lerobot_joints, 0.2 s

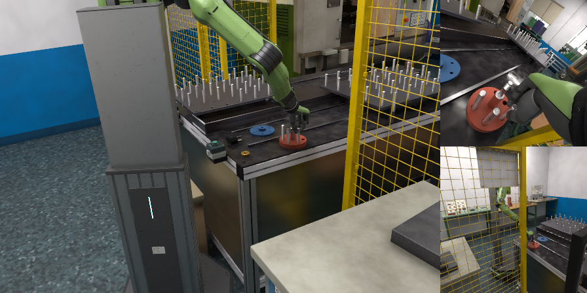R joints -29 46 72 -22 77, 268 -569 83, 5 -4 -100, 70 -71 7, 7, tips 15 33 124, 24 54 125, 6 56 126, -10 41 60. Torso joints 943. Base. Camera -1259 -327 747, 90 6 -43, 3 -100 -7
{"j1.pos": -28.8, "j2.pos": 46.3, "j3.pos": 72.5, "j4.pos": -22.1, "j5.pos": 76.6, "grip.pos": 7, "thumb_x.pos": 15.1, "thumb_y.pos": 32.9, "thumb_z.pos": 124.3, "index_x.pos": 24.1, "index_y.pos": 54.2, "index_z.pos": 124.9, "middle_x.pos": 6.1, "middle_y.pos": 55.9, "middle_z.pos": 125.8, "ring_x.pos": -9.9, "ring_y.pos": 41.1, "ring_z.pos": 60.2, "t1.pos": 942.8, "forward.pos": 0.0, "left.pos": 0.0, "turn_left.pos": 0.0}

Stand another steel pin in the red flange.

{"j1.pos": -29.1, "j2.pos": 46.6, "j3.pos": 73.1, "j4.pos": -22.6, "j5.pos": 76.8, "grip.pos": 12, "thumb_x.pos": 15.1, "thumb_y.pos": 30.3, "thumb_z.pos": 124.3, "index_x.pos": 24.0, "index_y.pos": 56.7, "index_z.pos": 125.0, "middle_x.pos": 6.1, "middle_y.pos": 58.4, "middle_z.pos": 125.8, "ring_x.pos": -9.9, "ring_y.pos": 41.1, "ring_z.pos": 60.1, "t1.pos": 942.8, "forward.pos": 0.0, "left.pos": 0.0, "turn_left.pos": 0.0}
